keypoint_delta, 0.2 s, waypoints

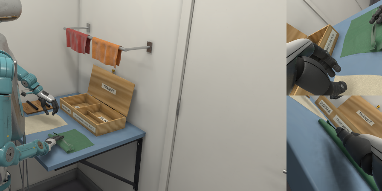R -399 904 1385, 11 91 40, 25 -41 88, 30, tips 55 103 75, 27 143 97, 4 154 102. L -479 788 1640, 14 99 -1, -98 14 13, 21, tips 15 -29 124, 21 -65 125, 4 -65 125. Base. Camera 1675, 3 36 93, 100 -9 0

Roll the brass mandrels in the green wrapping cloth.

R499502500501498503499502495t500500500i500500500m500499501 L500500500504499499496501501t500500500i500499500m500500500 B500500500
